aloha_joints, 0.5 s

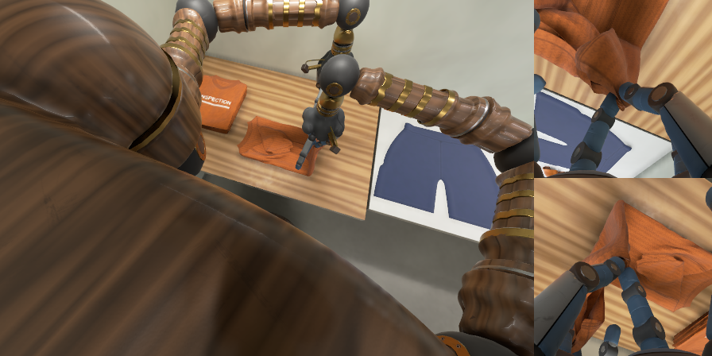R joints 12 81 -91 119 79 -97 15, 463 104 1080, 6 -5 -100, -3 100 -5, 0, tips 0 -11 182, 116 0 177, 0 7 182, -115 0 177. L joints 47 80 -88 105 87 -89 -31, 660 171 1082, -4 -13 -99, -2 99 -13, 0, tips 0 7 179, 116 0 177, 2 -12 180, -116 0 177. Torso joints 440. Base. Head 38 70. Camera 81 36 1656, 26 20 -94, 61 -79 0
[0.819, 1.398, -1.542, 1.839, 1.511, -1.549, -0.541, 0.00, 0.000, 0.007, 0.179, 0.116, 0.000, 0.177, 0.002, -0.012, 0.180, -0.116, 0.000, 0.177, 0.205, 1.413, -1.591, 2.078, 1.372, -1.695, 0.260, 0.00, 0.000, -0.011, 0.182, 0.116, 0.000, 0.177, 0.000, 0.007, 0.182, -0.115, 0.000, 0.177, 0.440, 0.000, 0.000, 0.000, 0.655, 1.227]

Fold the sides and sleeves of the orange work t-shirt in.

[0.825, 1.397, -1.543, 1.842, 1.511, -1.551, -0.544, 0.00, 0.000, -0.018, 0.162, 0.115, 0.000, 0.177, 0.000, 0.027, 0.151, -0.116, 0.000, 0.177, 0.196, 1.411, -1.588, 2.068, 1.381, -1.700, 0.258, 0.00, 0.000, 0.020, 0.161, 0.116, 0.000, 0.177, 0.000, -0.035, 0.153, -0.115, 0.000, 0.177, 0.440, 0.000, 0.000, 0.000, 0.655, 1.227]
